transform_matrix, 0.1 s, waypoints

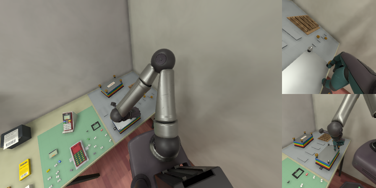R 320 98 961, 1 0 -100, 45 -89 0, 22, tips 15 20 125, 15 72 125, 7 43 74, -10 40 66, -22 39 59. Base. Camera 9 133 1639, 58 -17 -79, -28 -96 0
matrix: 0.892 0.451 0.006 0.320 0.451 -0.892 -0.002 0.098 0.004 0.005 -1.000 0.961; gripper: 0.022; thumb: 0.015 0.020 0.125; index: 0.015 0.072 0.125; middle: 0.007 0.043 0.074; ring: -0.010 0.040 0.066; little: -0.022 0.039 0.059
base: 0.000 0.000 0.000

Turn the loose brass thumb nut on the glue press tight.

matrix: 0.887 0.462 0.013 0.331 0.462 -0.887 0.008 0.065 0.015 -0.002 -1.000 0.959; gripper: 0.023; index: 0.015 0.073 0.125; middle: 0.007 0.044 0.073; little: -0.021 0.039 0.059
base: 0.000 0.000 -0.001
